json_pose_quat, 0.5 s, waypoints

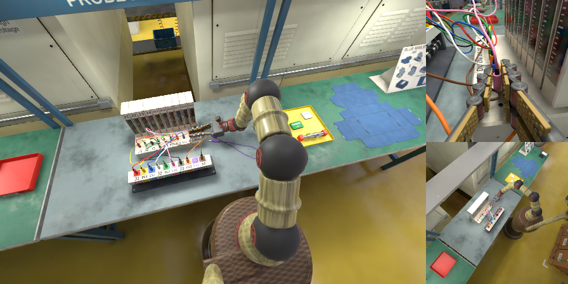R 615 158 92, 11 98 -18, 99 -11 2, 12. Base. Camera 44 174 924, 50 -12 -86, -23 -97 0
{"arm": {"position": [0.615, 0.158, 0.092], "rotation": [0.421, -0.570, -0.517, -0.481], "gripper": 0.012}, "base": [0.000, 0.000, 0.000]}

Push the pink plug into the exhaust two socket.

{"arm": {"position": [0.615, 0.158, 0.081], "rotation": [0.414, -0.569, -0.523, -0.481], "gripper": 0.007}}
